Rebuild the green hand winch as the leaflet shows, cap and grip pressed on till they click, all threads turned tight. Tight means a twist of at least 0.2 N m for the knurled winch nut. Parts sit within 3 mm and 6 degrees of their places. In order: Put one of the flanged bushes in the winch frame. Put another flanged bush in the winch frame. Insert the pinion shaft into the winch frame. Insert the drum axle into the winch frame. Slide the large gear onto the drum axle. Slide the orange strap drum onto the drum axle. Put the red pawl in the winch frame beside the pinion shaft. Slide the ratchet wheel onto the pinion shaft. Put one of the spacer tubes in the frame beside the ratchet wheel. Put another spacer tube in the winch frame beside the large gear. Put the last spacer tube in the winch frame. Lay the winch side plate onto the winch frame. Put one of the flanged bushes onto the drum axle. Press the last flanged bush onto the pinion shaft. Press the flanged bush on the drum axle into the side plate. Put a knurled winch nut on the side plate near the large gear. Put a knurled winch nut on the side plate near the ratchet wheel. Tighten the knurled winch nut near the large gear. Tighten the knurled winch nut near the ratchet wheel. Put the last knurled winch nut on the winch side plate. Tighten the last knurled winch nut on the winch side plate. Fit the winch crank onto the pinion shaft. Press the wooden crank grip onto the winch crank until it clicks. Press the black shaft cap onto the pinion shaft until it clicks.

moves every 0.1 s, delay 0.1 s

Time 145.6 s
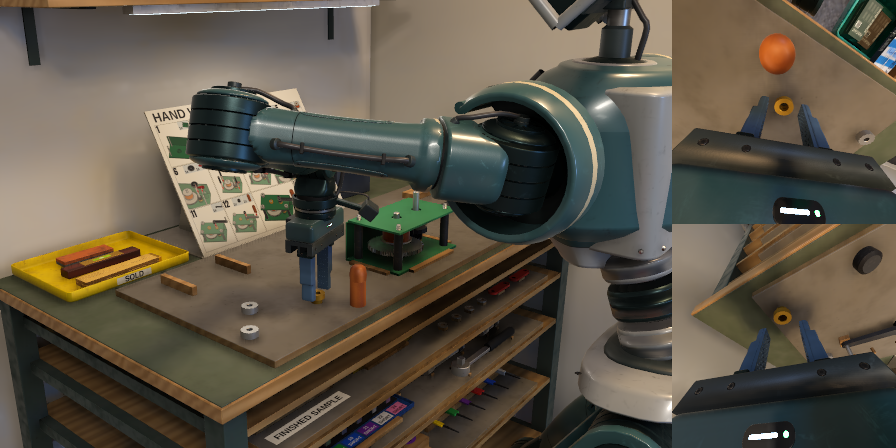C519 R610606631479593531418500443042e684552573 L492612509500600500456500410042e471534441

L500502500500500500460
L500501500500500500460
L500500500500500500466
hold
hold
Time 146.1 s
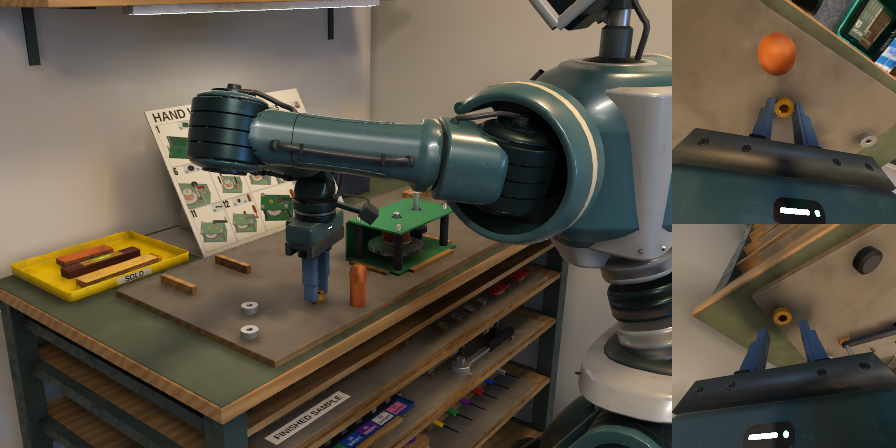C519 R610606631479593531418500443042e684552573 L492613510500600500456500410025e471535441

L501498501
L506488508
L512477517
L520471529
L527470539
L531471544
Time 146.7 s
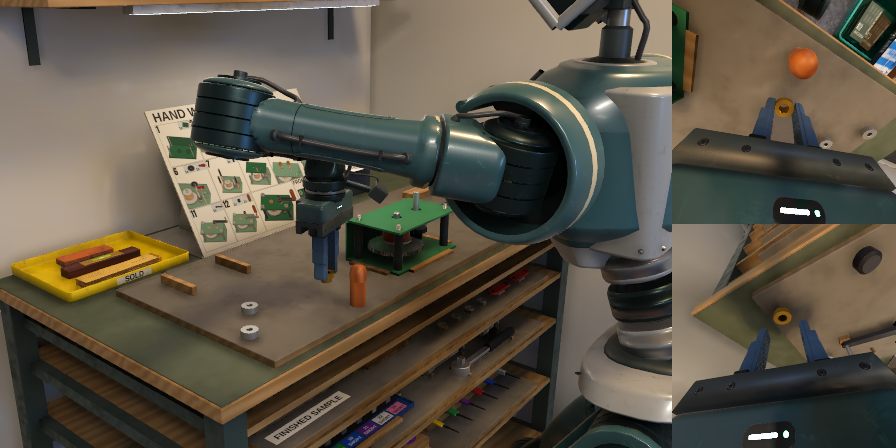C519 R610606631479593531418500443042e684552573 L499603519500600500456500410025e473529454

L533472546e517484549
L534477547e521487550
L534482548e525491550
L534486548
L534489546
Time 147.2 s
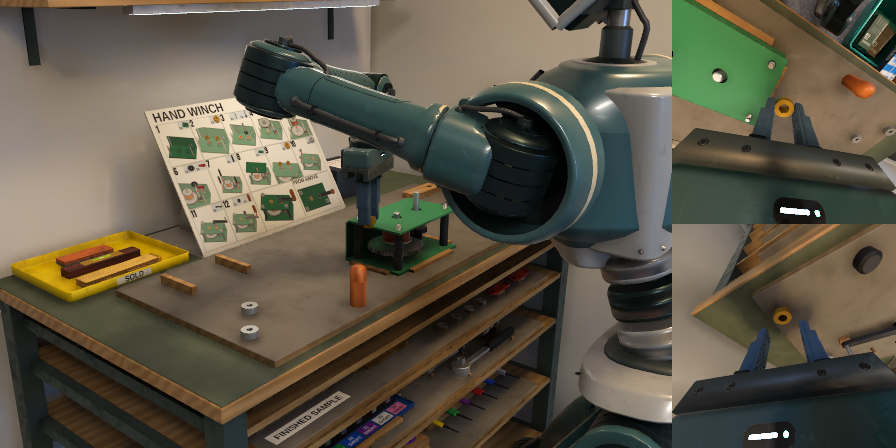C519 R610606631479593531418500443042e684553573 L518590545500600499456499410025e486523482

L525498534
L514505519
L505505508
hold
hold
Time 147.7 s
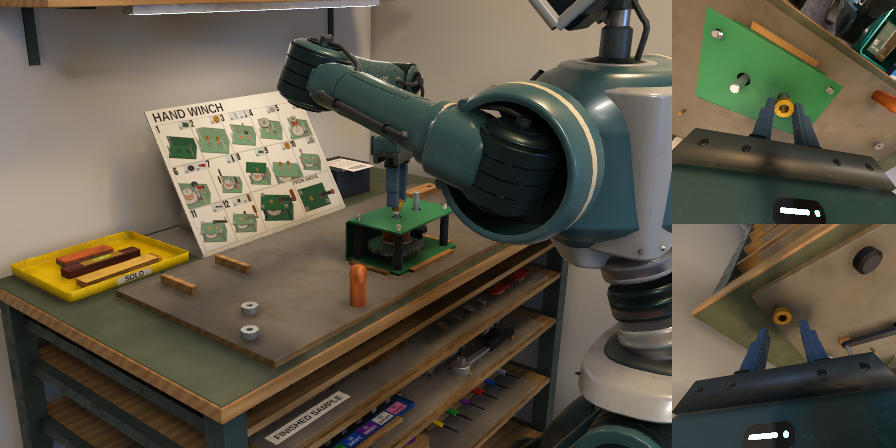C519 R610606631479593531418500443042e684553573 L528589558500600500456500410025e493525492

hold
L499502499
L500504499
L500507500
L500509500500499500500
L500507500500497500500
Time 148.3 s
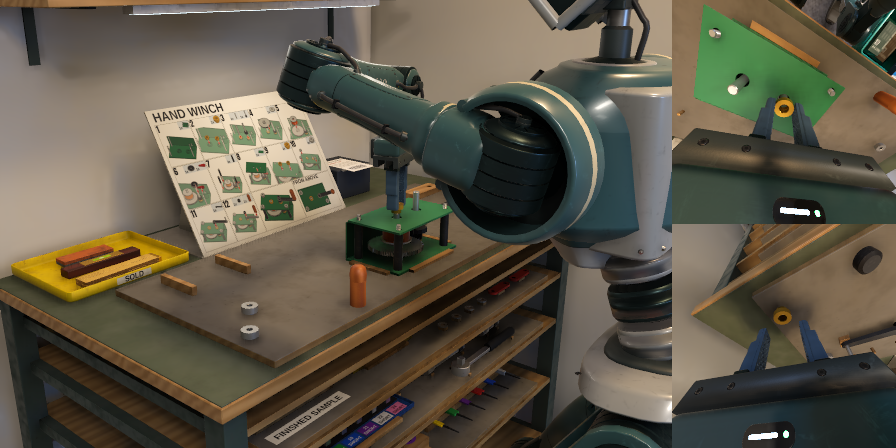C519 R610606631479593531418500443042e684553573 L528592557500600500457500410025e493527492

L500504500500494501500
L500502500500487501500
L500503500500480500500
L500504500500476500500
L500504499500477500500
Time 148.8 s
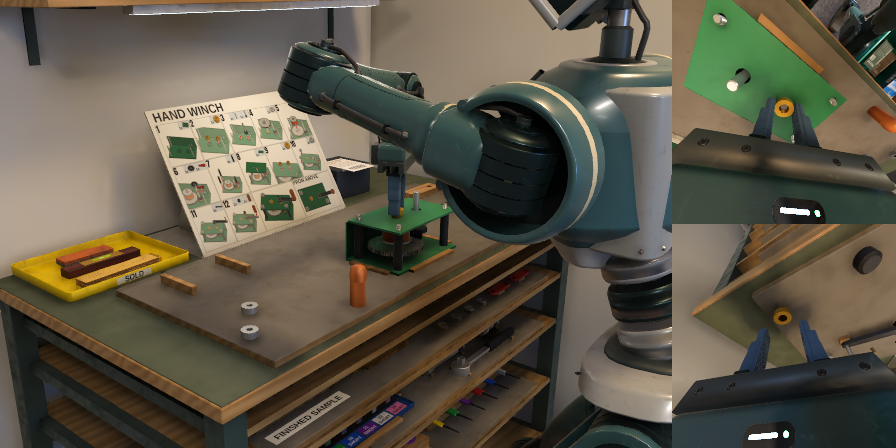C519 R610606631479593531418500443042e684552573 L528593557500600500479500402025e493526492

L500504499500485500500
hold
R500500500 L500504499
hold
L500504499500502500500
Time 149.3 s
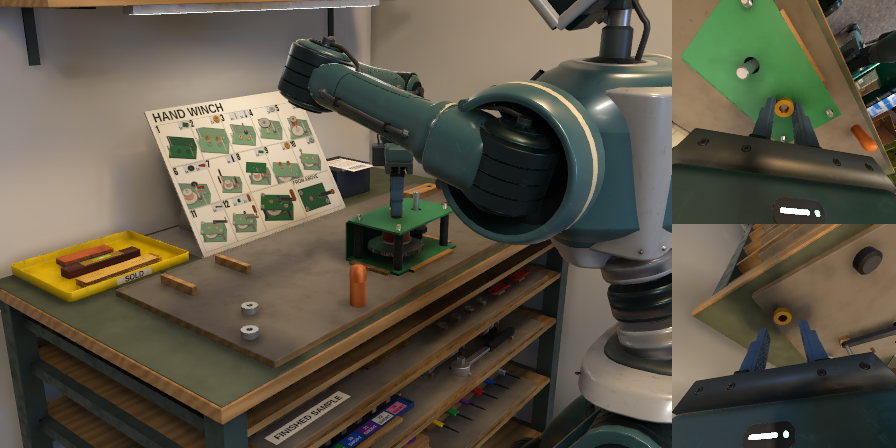C519 R610606631479593531418500443042e684553573 L528593557500600500497500400025e493525492

L500503499500510500500
L501502499499518499500
L501502500499521499500e500501500
L501502501500521500500
L500501501500518500500
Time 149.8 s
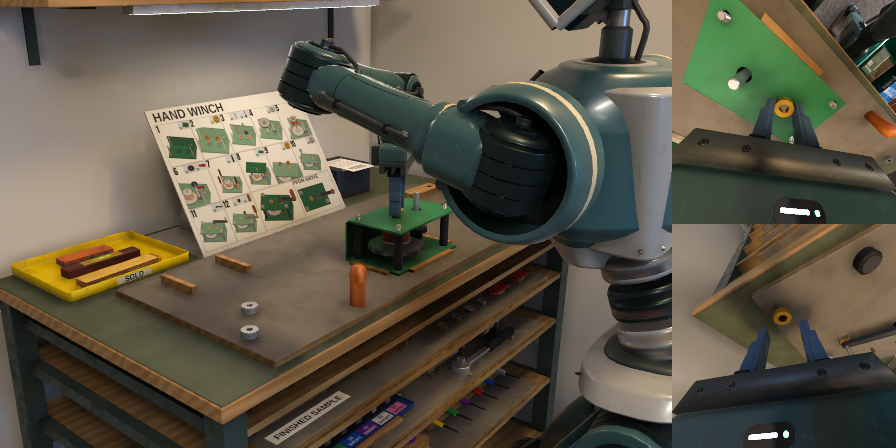C519 R610607631479593531418500443042e684553573 L528594558500600500468500405025e493526492

L499500500500511500500
L499500500500499500500
L499500499500489500500
L499500499500482500500
L500499498500479500500
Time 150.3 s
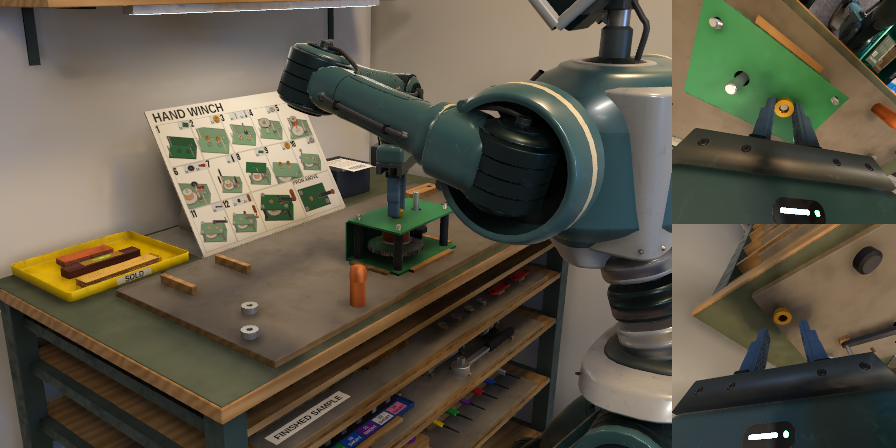C519 R610606631479593531418500443042e684553573 L528594557500600500474500403025e493526492

L500499498500481501500
L501500499500486500500
L501500500499499500500
L501501500499509500500
L501501500500502500500
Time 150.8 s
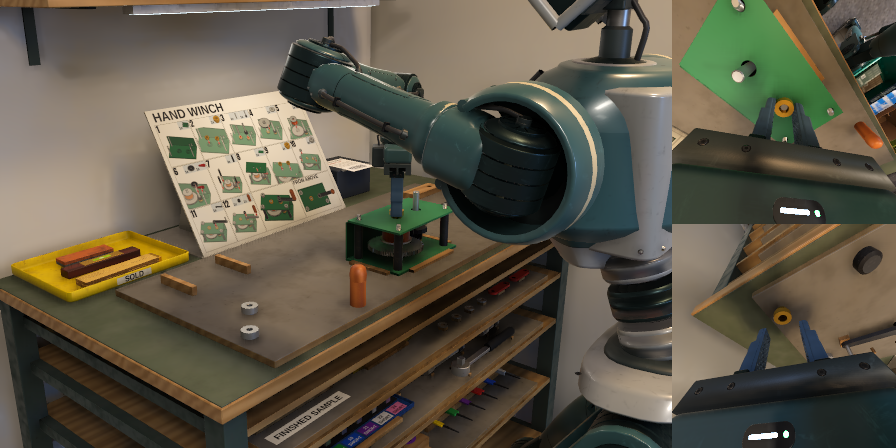C519 R610606631479593531418500443042e684553573 L528594557500600500487500401025e493526492

L500502500500490500500
L500501500500490500500
hold
hold
R500504500
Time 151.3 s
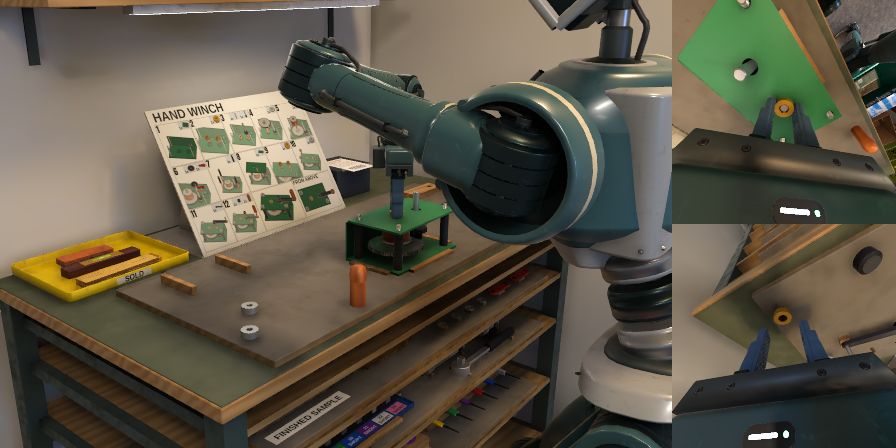C519 R610606631479593531418500443042e684553573 L528594557500600500497500400025e493526492

R499509500 L500500500
R499511500 L500502500
R500511500 L500503500
R501508500 L500504500
R500504500500501500460 L500506500500500500510
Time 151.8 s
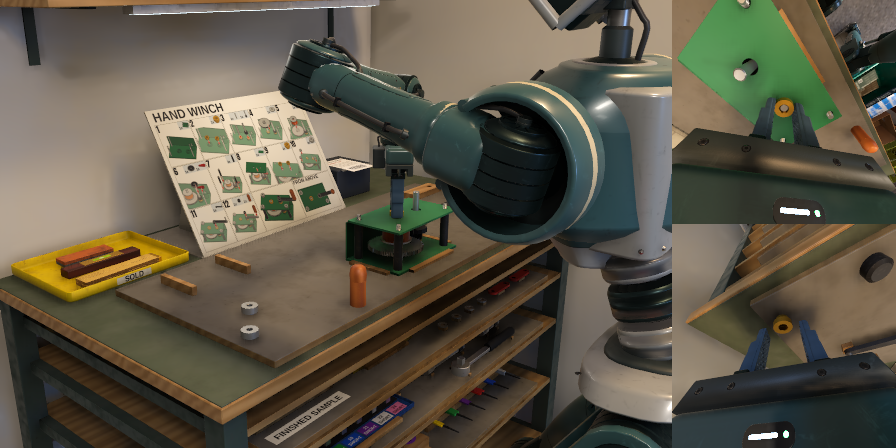C519 R610611631479593531418500443042e684552573 L528594557500600500497500400025e493526492

R500502500500501500460 L500506500500500500509
R499501500500500500464
R500500500
R499498499 L500499500
R493490494 L497487497
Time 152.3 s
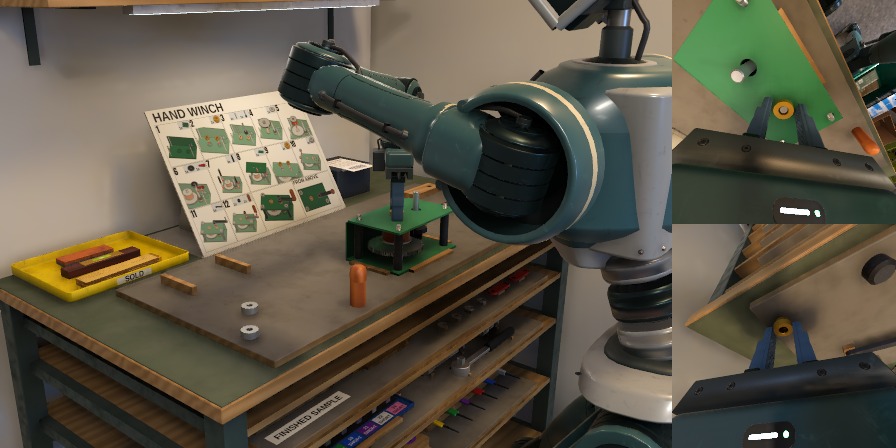C519 R610612631479593531417500444025e684552574 L528595557500600500497500400034e493526492

R484481487 L491475492500499500508
R472476477 L477482479500493500500
R463476469 L464498466500488500500e475492463
R460476466 L458509460500487500500e472497455
R459476465 L458512458500487500500e474501453
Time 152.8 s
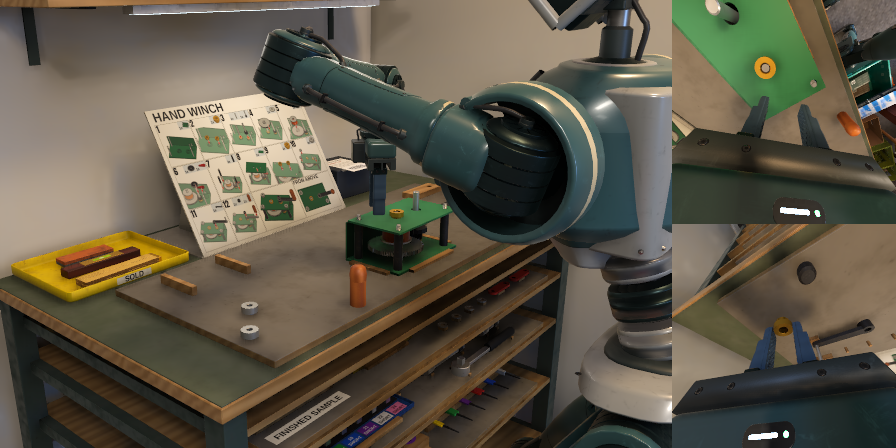C519 R594600618479593531417500444025e678549581 L514590544500600500512500401042e483522477

R459478465 L458514458500487500500e478503453
R458479465 L458514459499487500500
R458481464 L458514459499487500500
R458483464500500500500e449472526 L458514459499488500500
R458485464e444471522 L458514459500488500500
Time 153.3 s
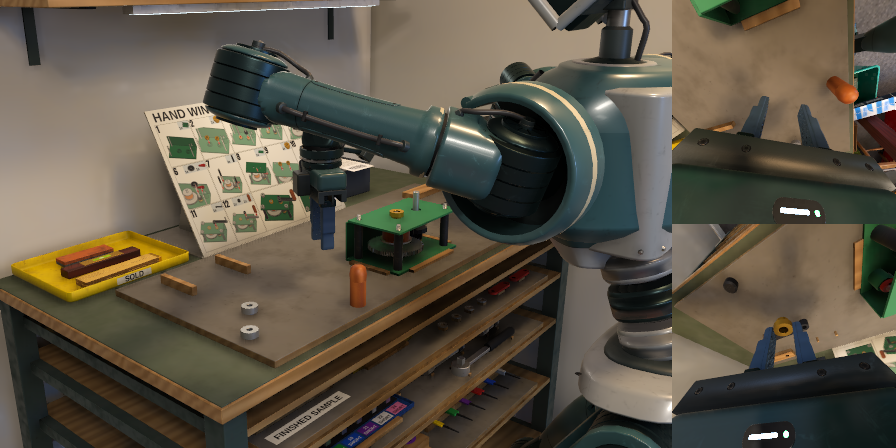C519 R571589598479593531417500444025e655537597 L490598521500600500536500407042e473525450

R458485464e439472516 L458514459500487500500
R457488463 L459514459499487500500
R456489463500500500500 L460514461499488501500
R456490463 L471515472500492501500
R458491465e439481492 L485514485500495500500
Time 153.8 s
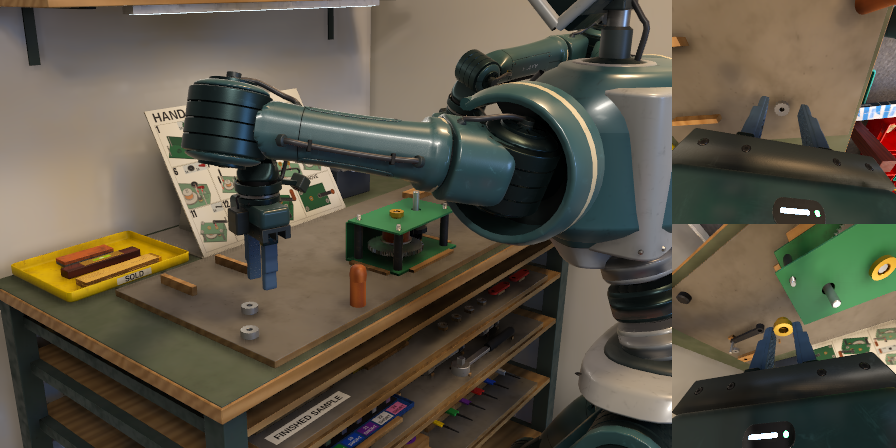C519 R547582578480593531417501444025e620524602 L469606501500600500555500417042e472531428

R470498474 L494508495
R483504485 L498502499
R493505494
hold
hold
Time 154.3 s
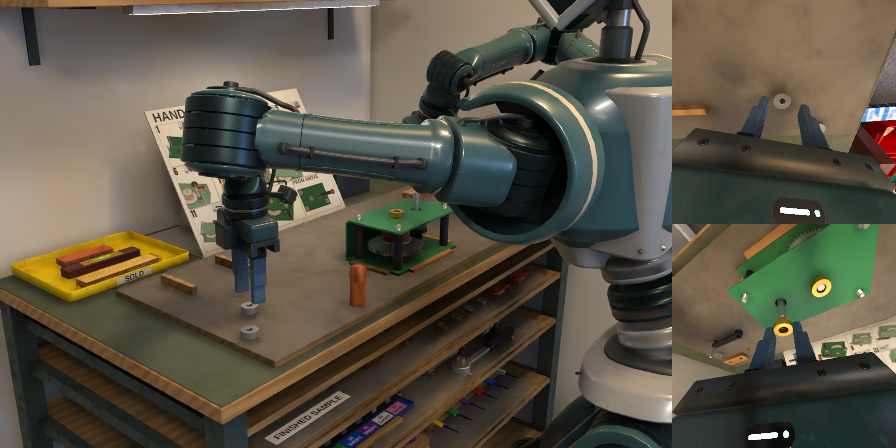C519 R537582570479593531417500444025e606521599 L467608499500600500557500418042e472532427

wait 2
R500503500
R500505500
R500507500
R500508500
R500514500
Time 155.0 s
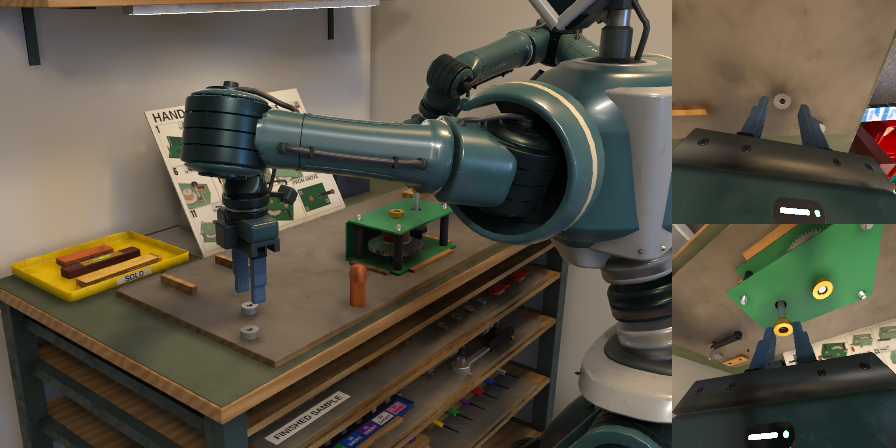C519 R537584570479593531417500444025e606522600 L467608500500600500557500418042e472532428

R500520501
R500517500
R500510500
R501506500500502500500
R501504500500507500500
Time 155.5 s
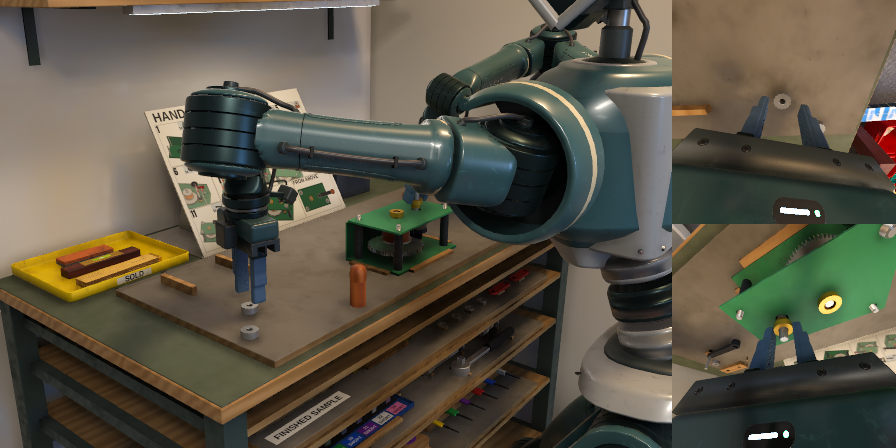C519 R537592570479593531417500444025e604526600 L467608500500600500557500418042e472532428

R501502500501514500500
R501503501501520500500
R501504501500523500500
R502504501499523499500e485498494
R502503500500515499500
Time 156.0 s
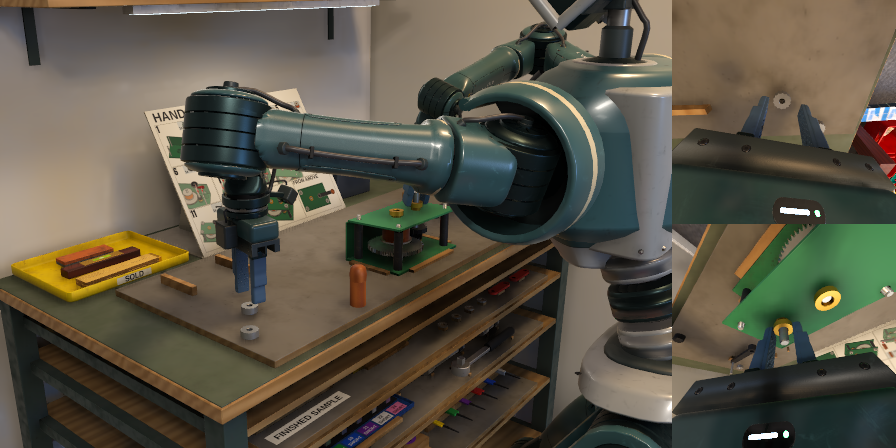C519 R538593570490592537404500473025e597525598 L467608499500600500557500418042e472532428

hold
hold
R500500501
R500500501499500500510
R500500501500500500507
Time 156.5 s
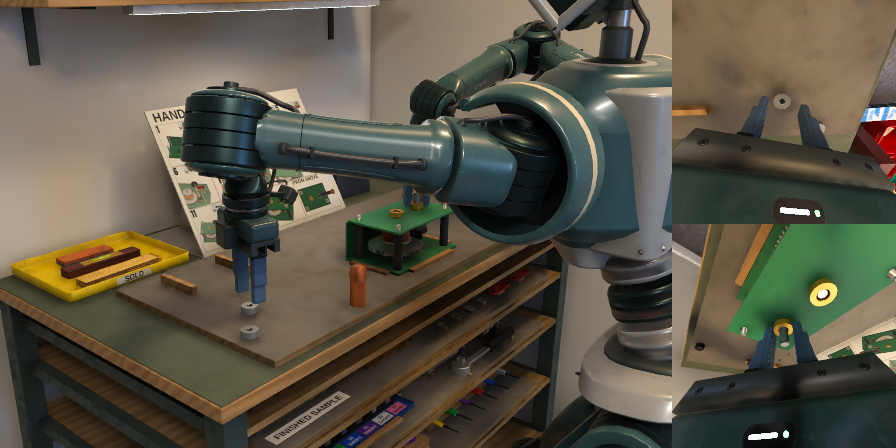C519 R538593570493593537402500482025e596525598 L467608500500600500557500418042e472532428

R500500500500500500500
hold
R500499500498500500500
R500498499490500498500
R500497498480500496500
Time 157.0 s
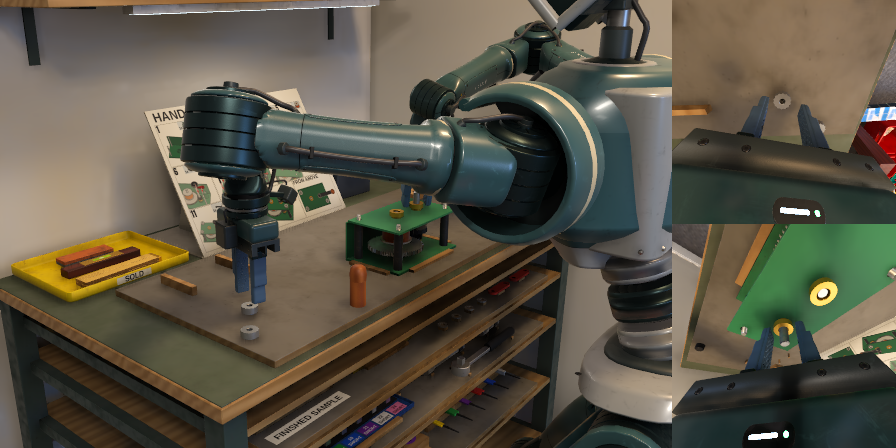C519 R538593570494594534402500482032e598526599 L467608500500600500557500418042e472532427

R500496497476500496500
R500496497477500496483
R500497498486500497500
hold
hold
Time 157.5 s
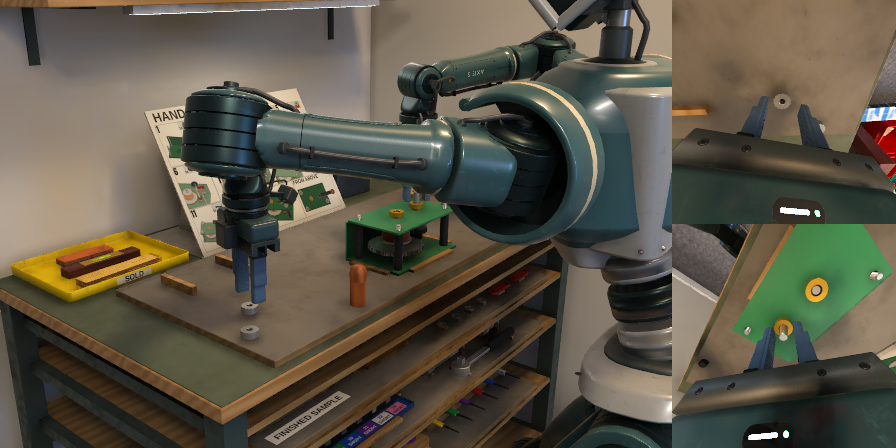C519 R538591569500600500402500482018e605531602 L467608500500600500557500418042e472532427

R500501500
R500504500
R501506500
R501507500
R500507500
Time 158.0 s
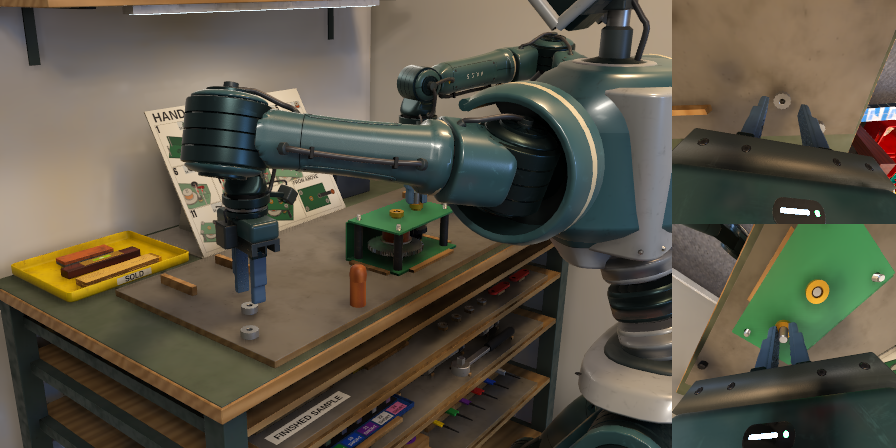C519 R538593569500600500402500482015e605531602 L467608500500600500557500418042e472532428

R501509500
R501512500
R501514500
R501512500
R501513500
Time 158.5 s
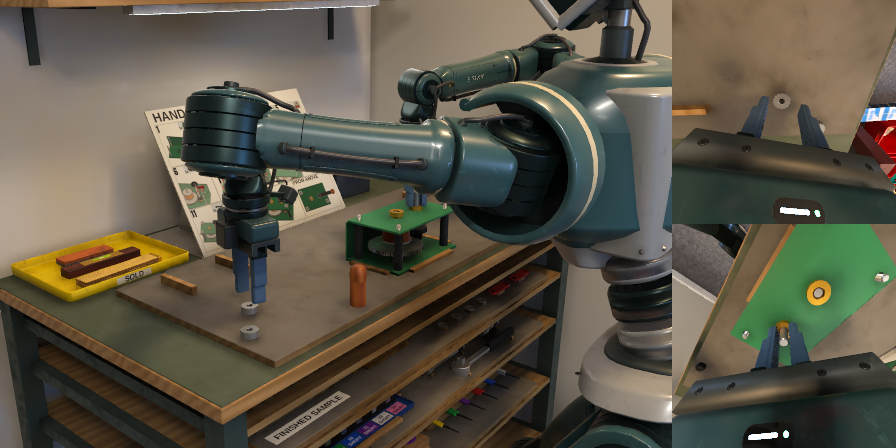C519 R538594569499600501402499482015e605532602 L467608499500600500557500418042e472532428

hold
hold
R501505500
R500495499
R496479495
R490467488
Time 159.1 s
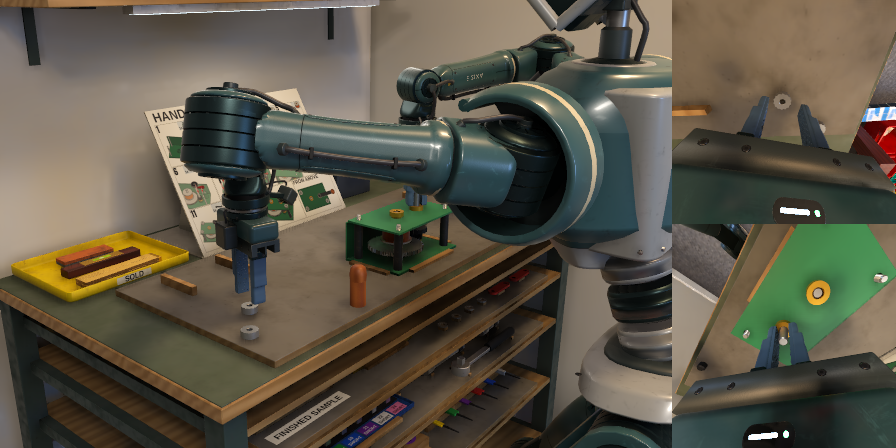C519 R537590568500600500402501482015e604530601 L467608500500600500557500418042e472532427

R480480477e474485489
R470500468
R476515475
R491522489
R499517498
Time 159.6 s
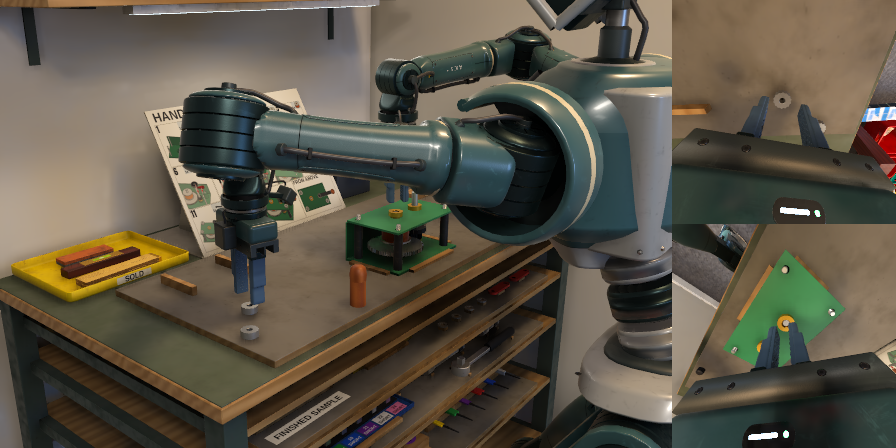C519 R528591557501600500402501482015e591529596 L467608499500600500557500418042e472532427

R500511499
R500507500
R500508500
R500511500
R500513500
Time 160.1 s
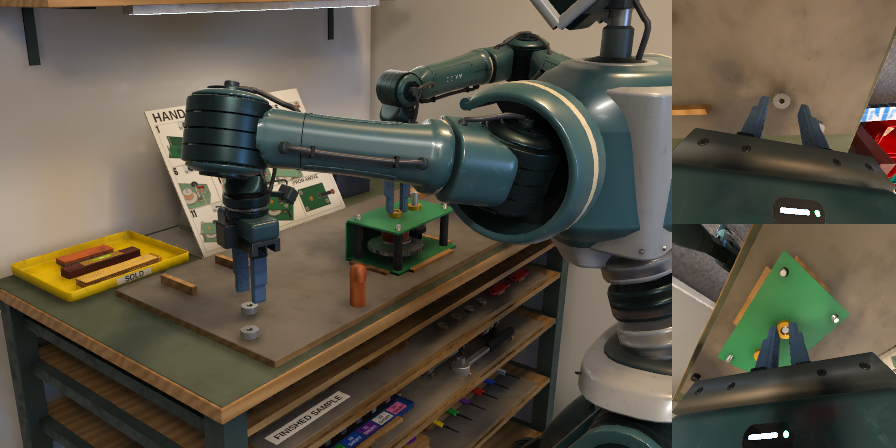C519 R528593557500600501402500482015e590531597 L467608499500600500557500418042e472532428

R501514500
R501515500
R501516500
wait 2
R501506500
R501495500
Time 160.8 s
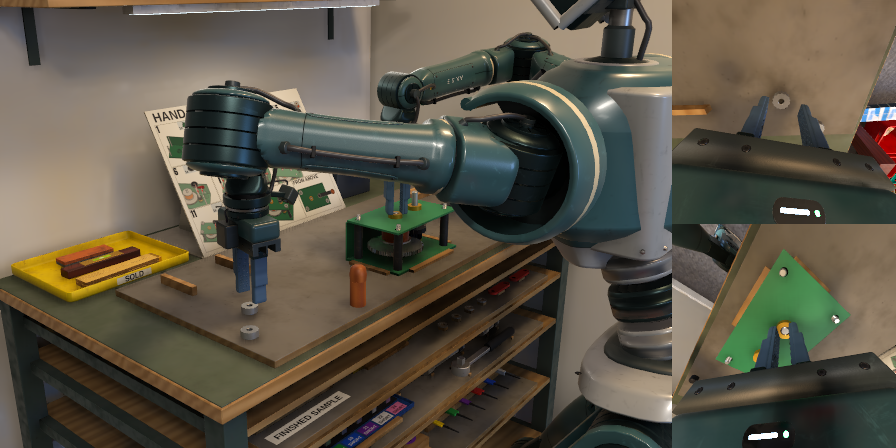C519 R528594557499600500402499482015e591531597 L468608499500600500557500418042e472532428

R502481503
R504469510500501500500
R512476529500505500500e524488507
R519488547500510500527
R522497556500511500500
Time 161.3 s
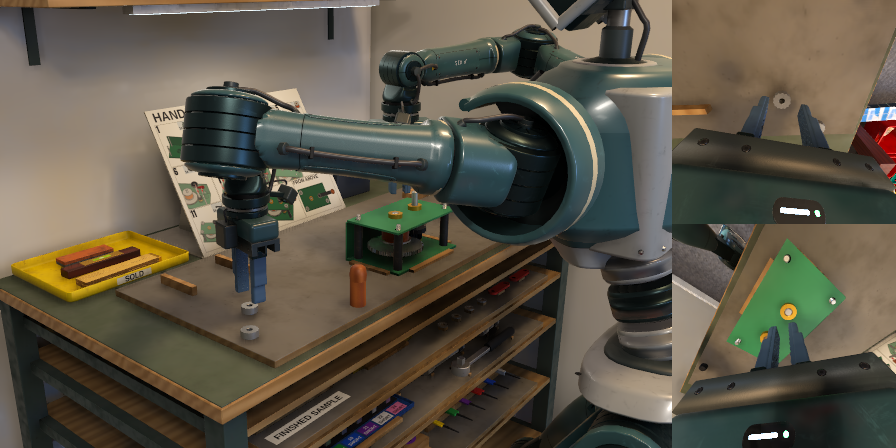C519 R532584566500600500401500487015e601527600 L467608499500600500557500418042e472532427

R523501557500511500500
R523504556500510500500
R523505557501510500500
R523507556501510499500e528506503
R523509556500511499500e525504501
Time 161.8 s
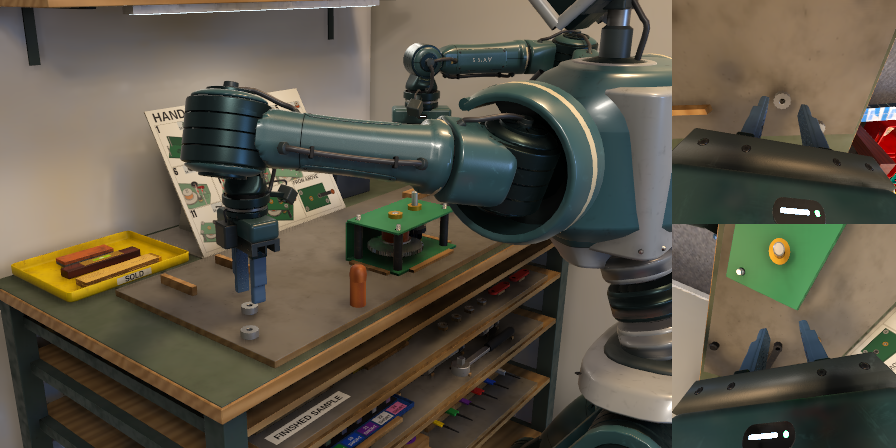C519 R545585597500600500400500508042e621531604 L467608500500600500557500418042e472532427

R522510556500510500500
R522512556501510500500
R522514555501510500500
R522515555501510500500
R522516555501510500500
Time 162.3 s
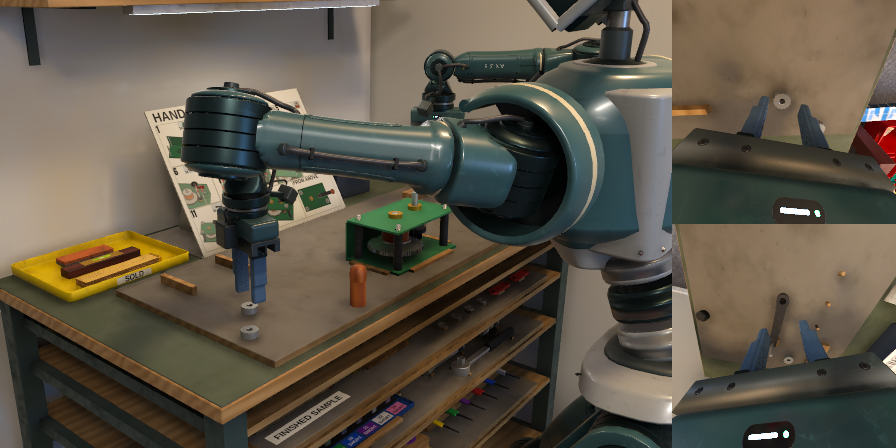C519 R557592628500600500404500527042e628536604 L467608500500600500557500418042e472532427

R522518553501510500500
R519522548501509500500
R515527540501507500500
R508527524501504500500e488508501
R502521508
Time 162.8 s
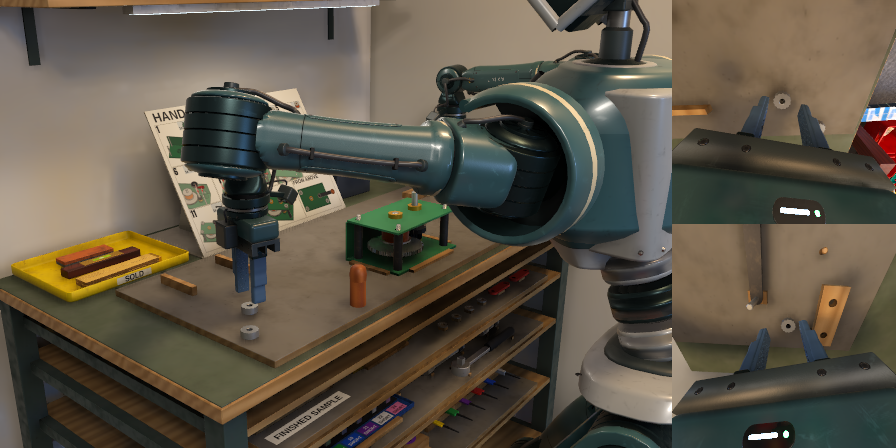C519 R568604654500600500410500543042e623541605 L467608500500600500557500418042e472532427

R499511501
R499504500
R499501499500500500500
hold
hold
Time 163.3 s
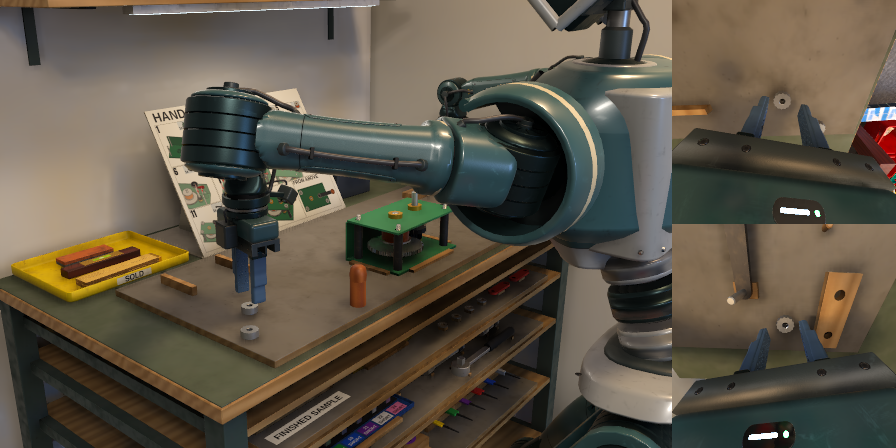C519 R568608655500600501410500543042e623542605 L467608500500600500557500418042e472532427

hold
R499506501 L499507501
R499513502 L498514501500501500500e499501504
R499514502 L499515501
R500511501 L500511500
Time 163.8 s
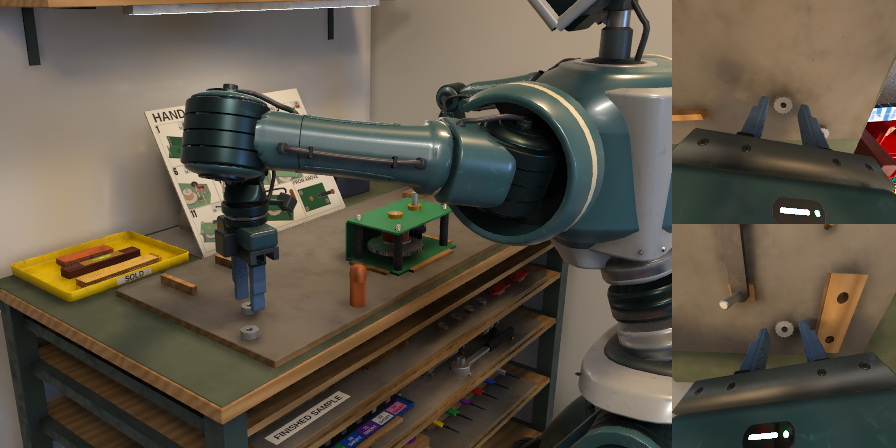C519 R568613655500600500410500543042e622544605 L467612500500600500556500417042e472533429

R500508500 L500507499
R500504500500500500460 L499504500500500500460
R499501500500500500460 L500502500500500500460
R500500500500500500463 L500501500500500500460
R500500499 L500500500
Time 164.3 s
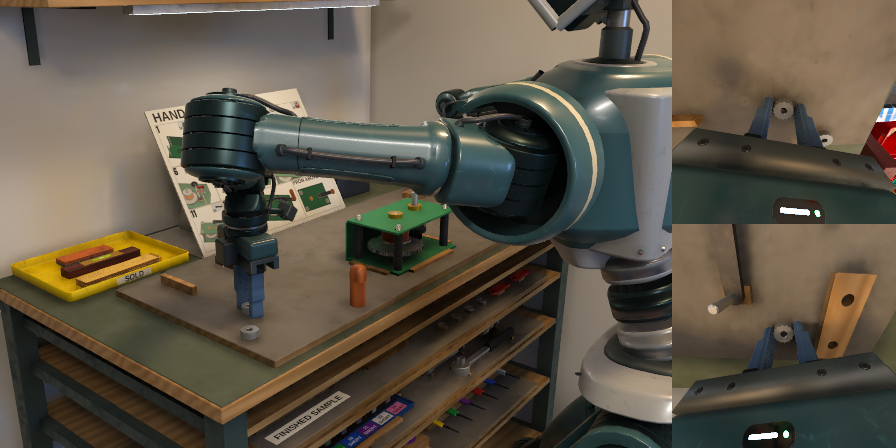C519 R568615655500600500410500543026e621545605 L467615500500600500556500417026e471534430

hold
hold
R500497500 L501498501500499500500
R500483500 L506491508500495500500
R499468497500502500500 L512483517500489500500
